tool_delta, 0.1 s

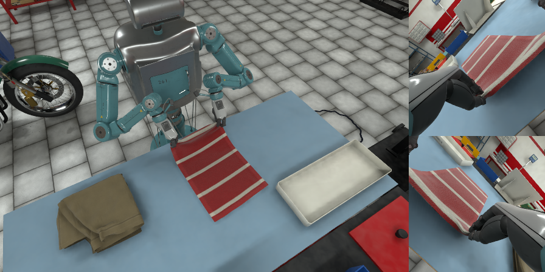R -167 862 596, 0 100 0, 55 0 -84, 0, tips 15 39 125, 22 50 126, 5 51 125. L 52 867 713, 0 100 1, -41 -1 91, 0, tips 16 -36 125, 22 -51 126, 5 -53 125. Base. Camera 956, -2 81 59, 100 2 0

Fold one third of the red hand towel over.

R500502499501500500500t504533484i496480490m500491495 L500498499500500500499t503469486i497521490m500510495
